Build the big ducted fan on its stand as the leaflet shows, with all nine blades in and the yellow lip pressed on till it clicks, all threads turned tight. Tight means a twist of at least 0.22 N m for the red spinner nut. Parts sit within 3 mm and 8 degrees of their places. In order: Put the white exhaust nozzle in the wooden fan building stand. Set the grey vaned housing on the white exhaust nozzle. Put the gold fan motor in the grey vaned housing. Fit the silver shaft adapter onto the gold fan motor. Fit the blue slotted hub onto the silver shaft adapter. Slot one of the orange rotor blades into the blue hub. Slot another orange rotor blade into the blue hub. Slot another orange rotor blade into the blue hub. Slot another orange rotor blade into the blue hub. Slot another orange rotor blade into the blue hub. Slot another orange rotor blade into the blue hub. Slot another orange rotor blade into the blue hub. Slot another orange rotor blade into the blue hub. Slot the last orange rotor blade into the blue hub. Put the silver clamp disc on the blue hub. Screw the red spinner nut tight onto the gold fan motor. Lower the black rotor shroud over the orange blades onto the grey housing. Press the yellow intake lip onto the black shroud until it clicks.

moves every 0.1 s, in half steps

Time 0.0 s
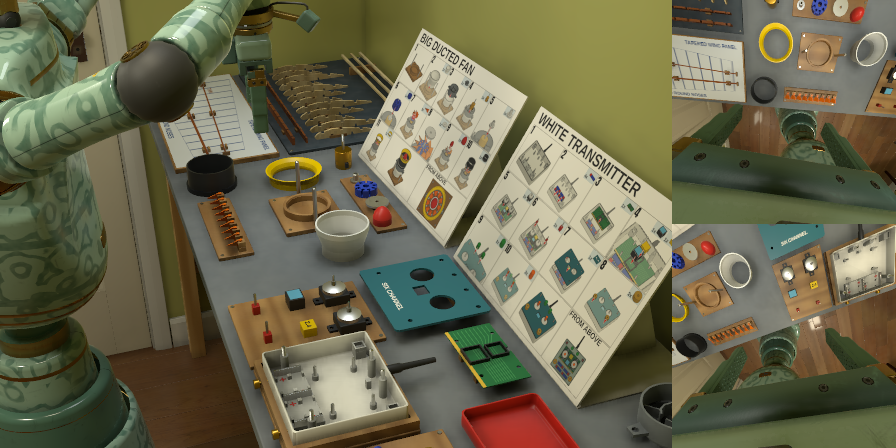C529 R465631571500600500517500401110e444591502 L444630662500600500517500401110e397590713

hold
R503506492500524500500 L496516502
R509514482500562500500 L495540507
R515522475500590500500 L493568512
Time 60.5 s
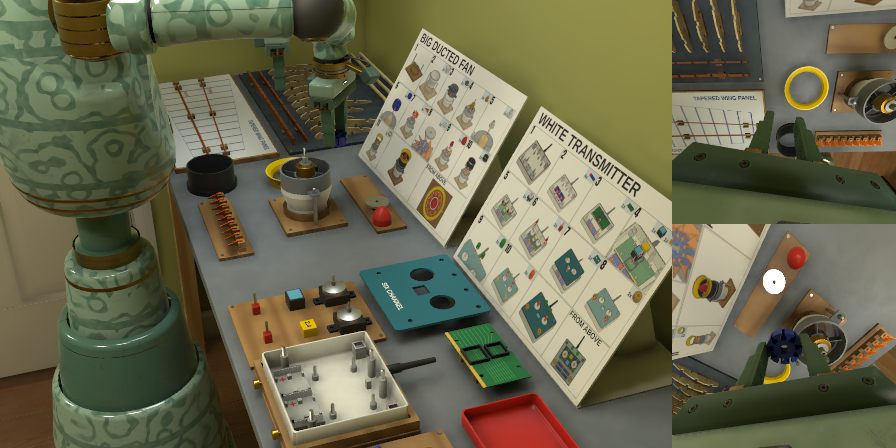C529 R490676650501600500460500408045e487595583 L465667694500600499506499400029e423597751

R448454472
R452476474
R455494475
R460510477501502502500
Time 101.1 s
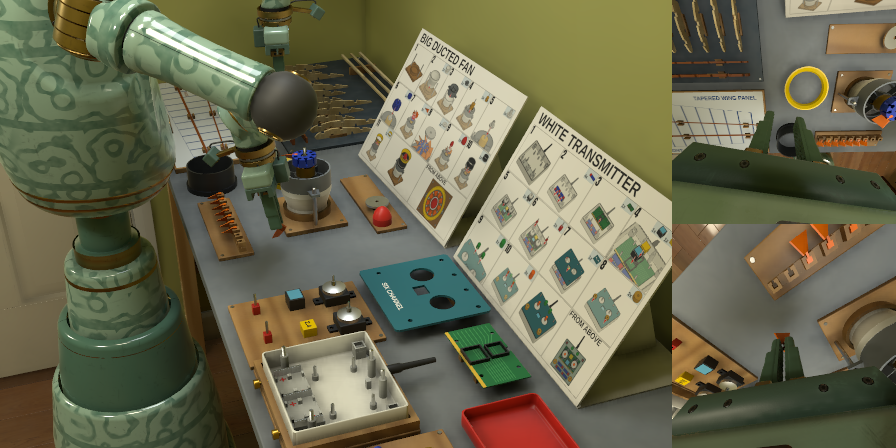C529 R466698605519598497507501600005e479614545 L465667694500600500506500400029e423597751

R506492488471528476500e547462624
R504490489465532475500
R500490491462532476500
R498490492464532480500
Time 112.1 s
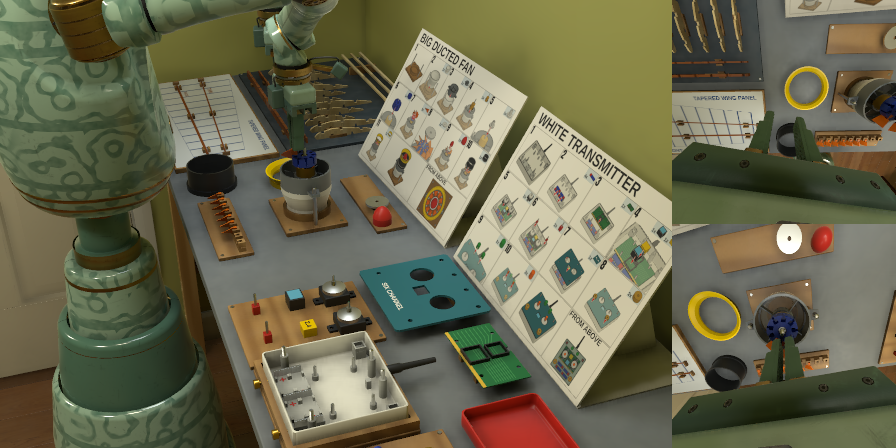C529 R474677641499600499536500407005e486581582 L465667694500600500506500400029e423597751

R500500500
R500502500
R500506500
R499506498
R497506499
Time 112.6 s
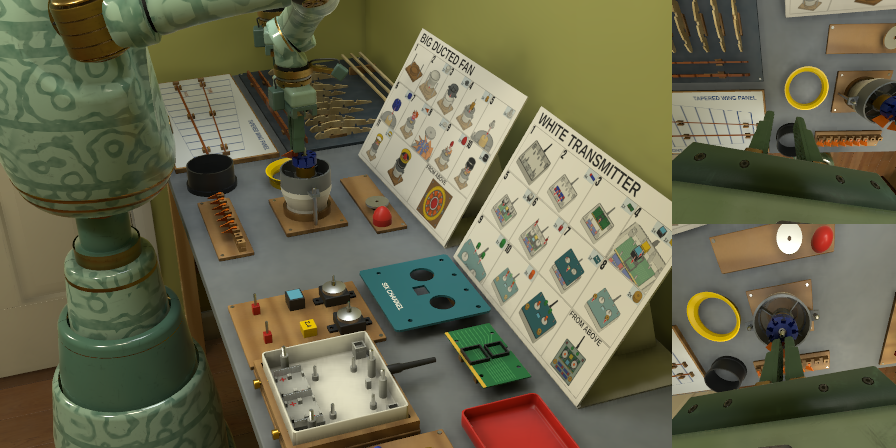C529 R474678641499600499536499407005e487582582 L465667694500600500506500400029e423597751

R498506501
R500508500500498500500
R500508500
R500506500500506500500
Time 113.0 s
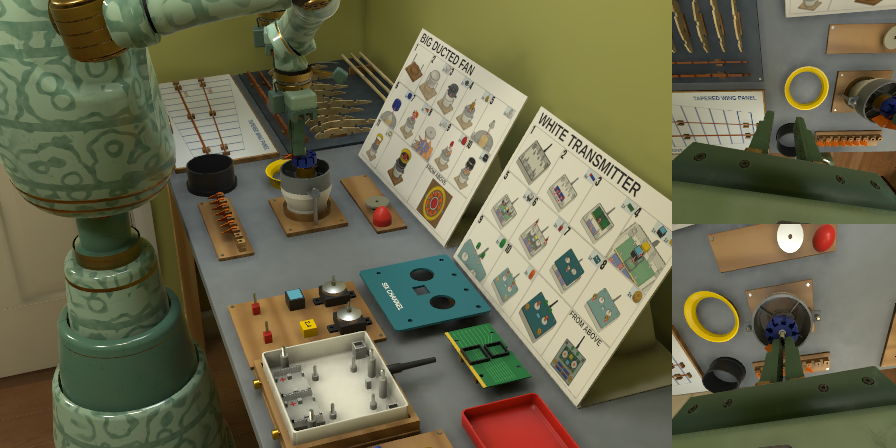C529 R474679641499600499537500407005e487583583 L465667694500600500506500400029e423597751

R499502503500528500500
R498500505501550497500
R498500505501562497500
R498500505500564500500
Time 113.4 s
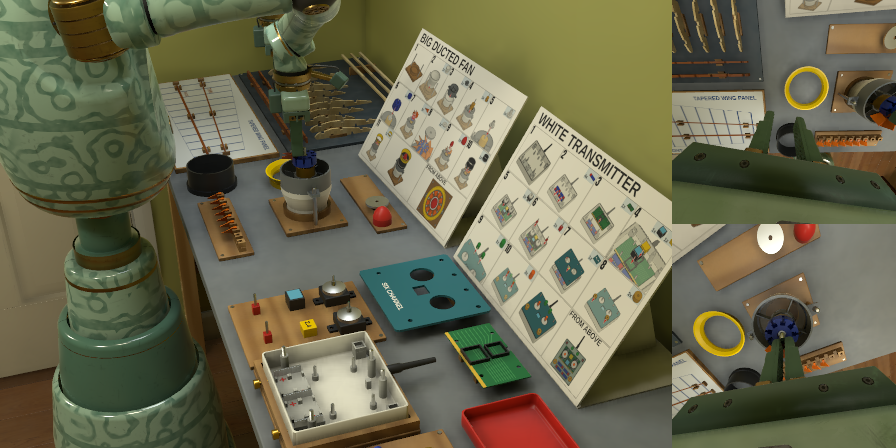C529 R474680642500600499506499400005e487585582 L465667694500600500506500400029e423597751

R501500506500562500500
R501500506500556500500
R499498503500534500500
hold
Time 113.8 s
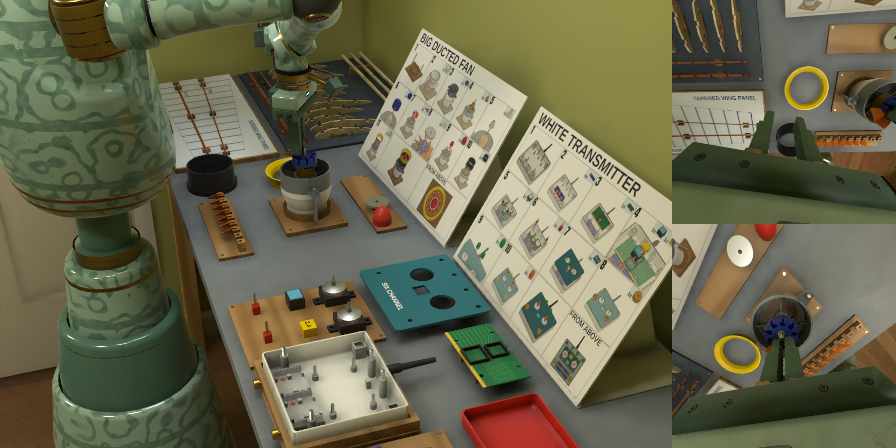C529 R474680643499600499469499405005e487587582 L465667694500600500506500400029e423597751

hold
R500500500500500500510
R500500500500500500505
hold
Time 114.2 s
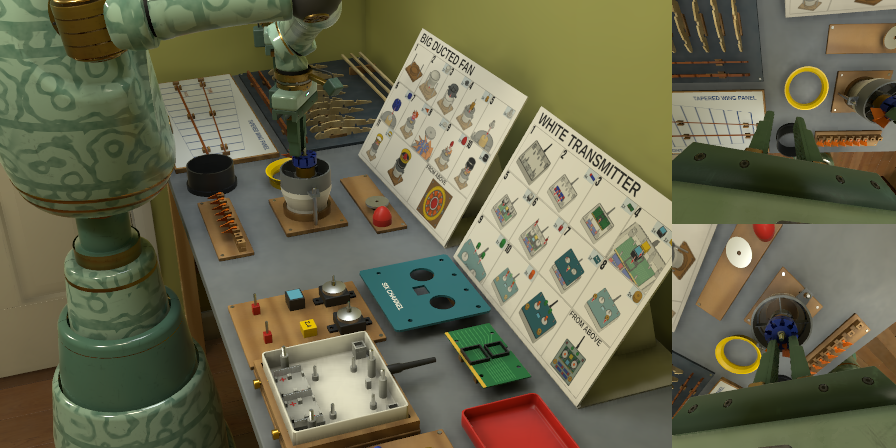C529 R474680643499600499468499405010e487587582 L465667694500600500506500400029e423597751

R497486499
R497466499
R490460494500494500500
R480470485500488500500
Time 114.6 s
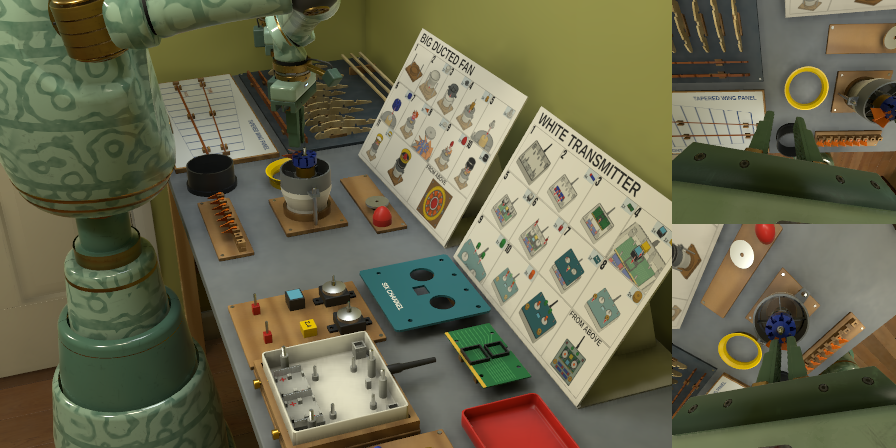C529 R474675642499600499470499405010e487583581 L465667694500600500506500400029e423597751

R466490472500480500500
R452508461500472500500
R442528455500464500500
R442546453498464501500
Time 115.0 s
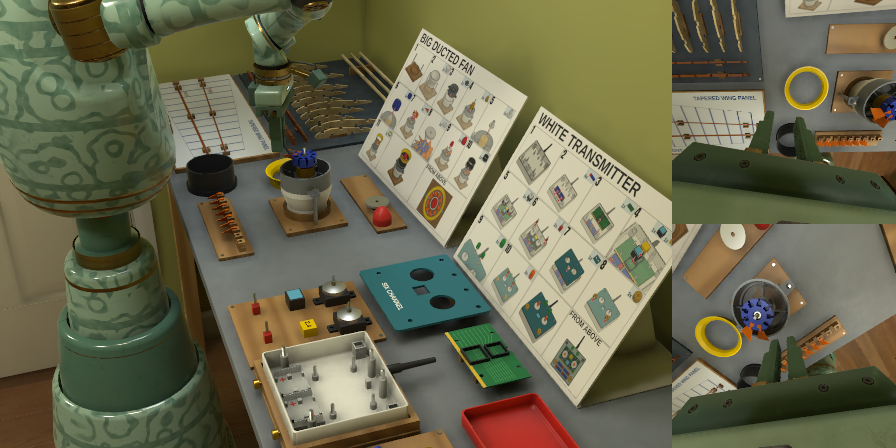C529 R465676635500600500489500401010e487582577 L465667694500600500506500400029e423597751

R442564453498464501500
R444574454500466500500
R445580456501466502500
R449578458501468502500
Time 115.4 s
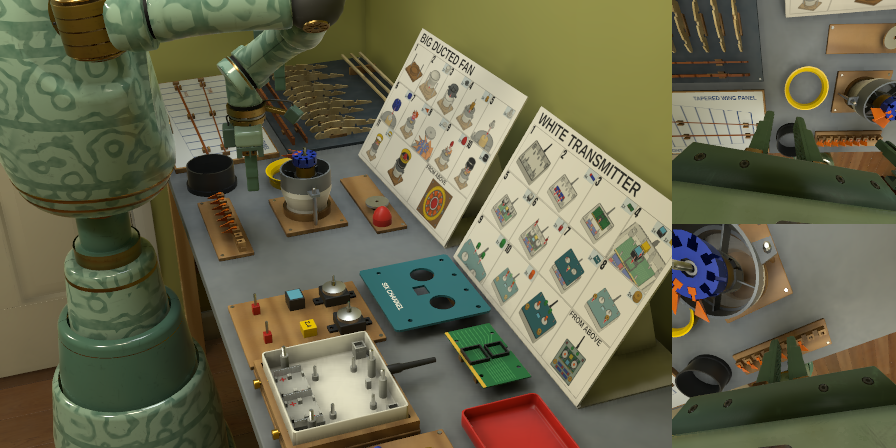C529 R453691625499600499515499401010e488591579 L465667694500600500506500400029e423597751

R457564466500474500500
R467546474500482500500
R481524485500490500500
R495510494
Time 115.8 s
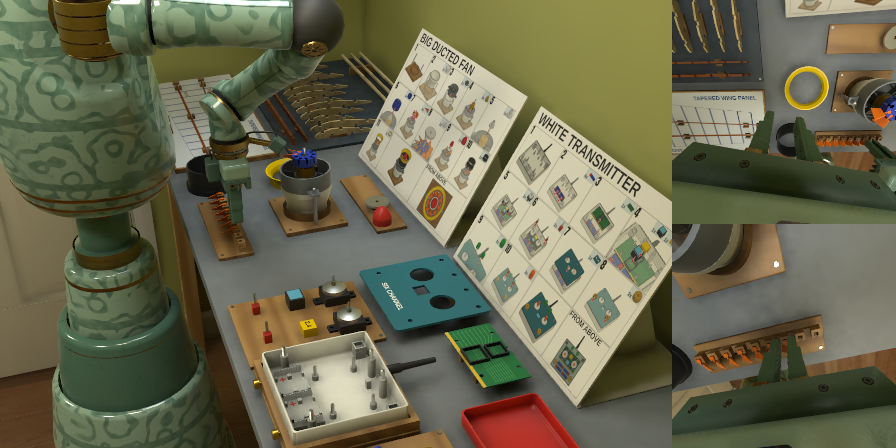C529 R446702619499600500529500404010e487600581 L464667694500600500506500400029e423597751

hold
hold
hold
R498508501
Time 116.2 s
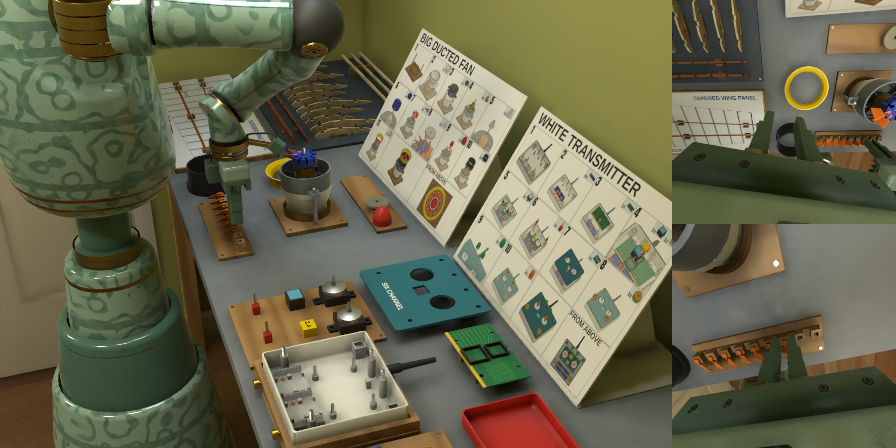C529 R446702619499600499529500404010e487600581 L465667694500600500506500400029e423597751

R498516501e498520496
R499516498e497524490
R499512498e498520487
Re498514492
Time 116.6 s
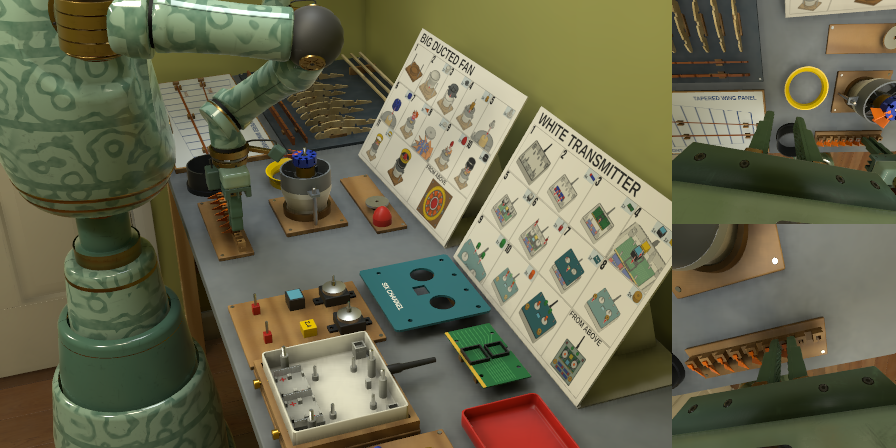C529 R446705619499600499529500404010e487604580 L465667694500600500506500400029e423597751

hold
hold
R500500500
R500500500500500500496
hold
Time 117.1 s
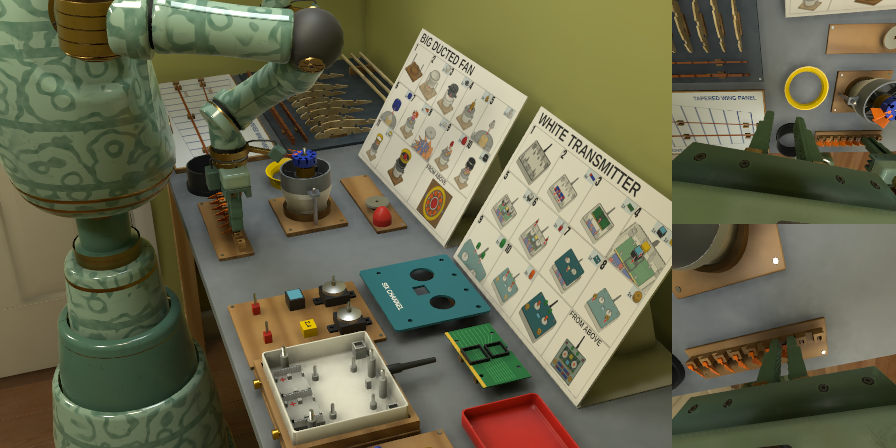C529 R446705619499600499529500404006e487605579 L465667694500600500506500400029e423597751

hold
hold
R500498500500500500497
R500486500
